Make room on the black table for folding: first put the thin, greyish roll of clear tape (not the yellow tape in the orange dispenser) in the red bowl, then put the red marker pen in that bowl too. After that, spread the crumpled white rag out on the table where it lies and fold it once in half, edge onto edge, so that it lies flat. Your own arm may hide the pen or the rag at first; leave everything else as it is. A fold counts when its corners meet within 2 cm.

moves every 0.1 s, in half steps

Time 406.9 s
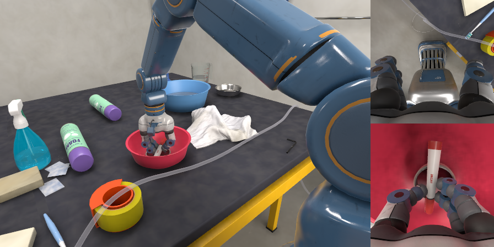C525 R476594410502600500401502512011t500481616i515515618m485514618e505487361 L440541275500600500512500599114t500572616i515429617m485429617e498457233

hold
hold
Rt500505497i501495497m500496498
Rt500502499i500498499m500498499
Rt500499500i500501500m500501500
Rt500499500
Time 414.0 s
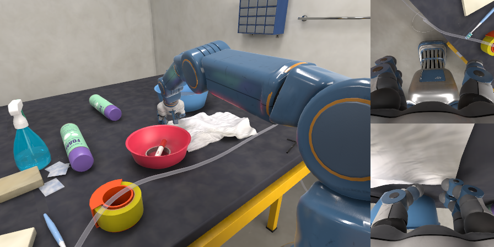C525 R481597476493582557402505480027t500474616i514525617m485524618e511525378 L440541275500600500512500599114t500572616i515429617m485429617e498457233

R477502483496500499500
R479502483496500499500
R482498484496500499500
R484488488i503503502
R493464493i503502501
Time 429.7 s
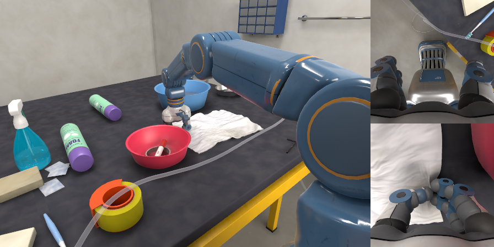C525 R490601447502600501407503462000t500491609i515506611m485507611e516519379 L440541275500600500512500599114t500572616i515429617m485429617e498457233

Rt500502499i500499500m500499500
R500502500t500503497i500497498m500497498
Rt500505495i500495496m500495496
Rt500506495i500494496
R500502500i500495496m500495496
R500502500
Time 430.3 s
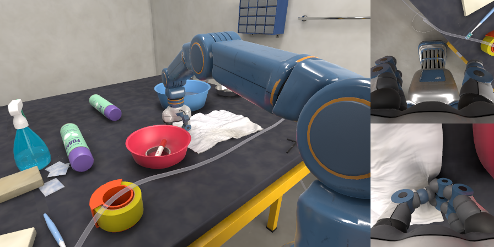C525 R490601447503600501407503462000t500493608i516505610m485505610e516520379 L440541275500600500512500599114t500572616i515429617m485429617e498457233

hold
hold
R500504500
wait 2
R511484506498500502500
R524462513
R535448519501502504500
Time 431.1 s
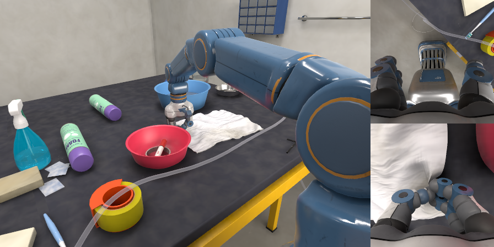C525 R493596449501600501407501462000t500493607i516505610m485505610e518518380 L440541275500600500512500599114t500572616i515429617m485429617e498457233

R542446524503502504500
R546452528503500504500
R551458531505500503500
R553462533507502503500
R555468532508502503500
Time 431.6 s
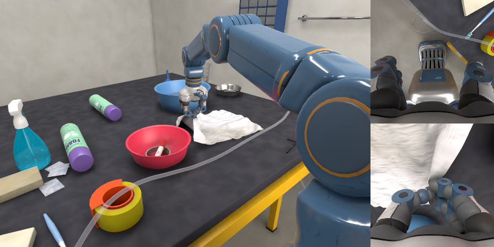C525 R507584457498600505407500464000t500494607i516504610m484505610e526511382 L440541275500600500512500599114t500572616i515429617m485429617e498457233

R558474534511500504500
R560482536511500504500
R560490538511502504500
R560498538513502506500
R562506537515500506500
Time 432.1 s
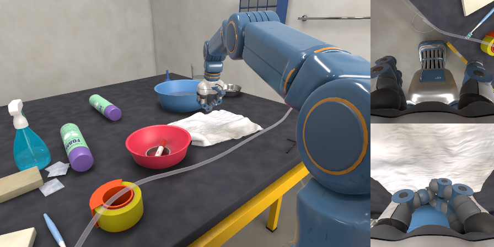C525 R523582467493598516407499464000t500494607i516504609m484504610e535510383 L440541275500600500512500599114t500572616i515429617m485429617e498457233

R562510537517500506500
R560514536517502506500t500498501i499501501m500501501
R558516534515502506500
R551518531515500506500
R544518526513500504500t500501499
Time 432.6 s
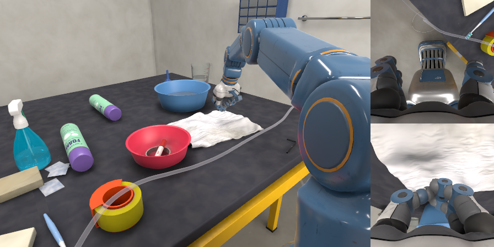C525 R538586476488595530406500465000t500492608i516505610m484505610e545514385 L440541275500600500512500599114t500572616i515429617m485429617e498457233

R524510515t500501499
R509502505
hold
hold
hold
hold
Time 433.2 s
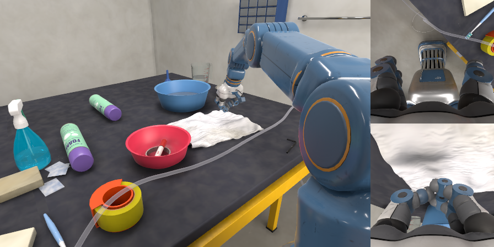C525 R541587477488594532406500465000t500492608i516505610m484505610e547516385 L440541275500600500512500599114t500572616i515429617m485429617e498457233

R498500498
hold
hold
R500500500
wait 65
R482492488498500498500
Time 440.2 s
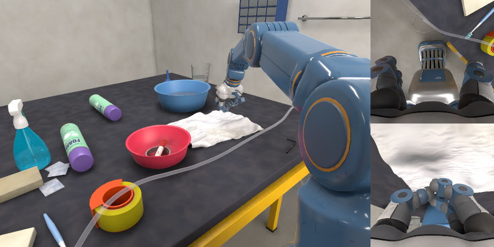C525 R540587477488594531406500465000t500492608i516505610m484505610e547515385 L440541275500600500512500599114t500572616i515429617m485429617e498457233

R460482477493500497500t500495501i500506501m501506501
R442474466489502496500t500485501i500516500m501516500
R433474459485502496500t500482500i500521501m501521501
R427476456485500496500t500481500i500519499m500519499
R427478456485500494500i500514499
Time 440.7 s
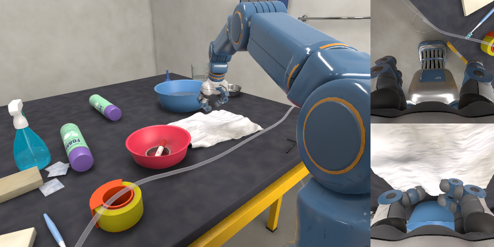C525 R523581467492597521406500465025t500475608i516523610m485523610e538506383 L440541275500600500512500599114t500572616i515429617m485429617e498457233

R427482456485500494500m500508499
R427486456485500494500
R427490456485500496500
R427492458487500496500
R429498458487502496500
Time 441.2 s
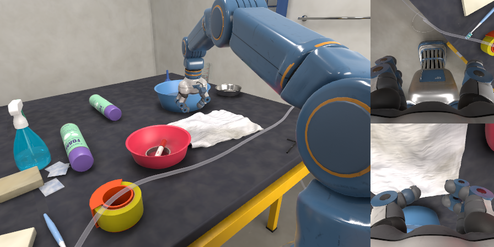C525 R502577455497600508406500466036t500470608i516529609m485528610e526503379 L440541275500600500512500599114t500572616i515429617m485429617e498457233

R431500457487502494500
R442502464487500496500
R456502474492500497500
R476502485496500499500
hold
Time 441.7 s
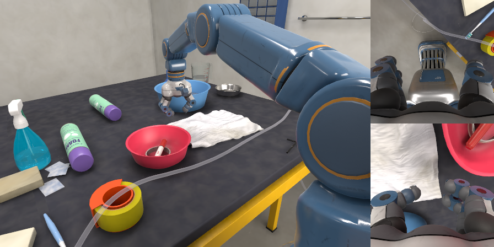C525 R490578448500600500406500467036t500470608i516529609m485529610e518506378 L440541275500600500512500599114t500572616i515429617m485429617e498457233

hold
hold
hold
R500524498
R499550496500500498500
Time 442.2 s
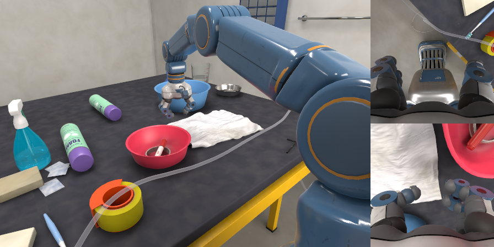C525 R490582448500600500406500466036t500470608i516529609m485529610e518507378 L440541275500600500512500599114t500572616i515429617m485429617e498457233

R499572494499500496500
R499578496501500496500
R499568496
R500550498
R500538500
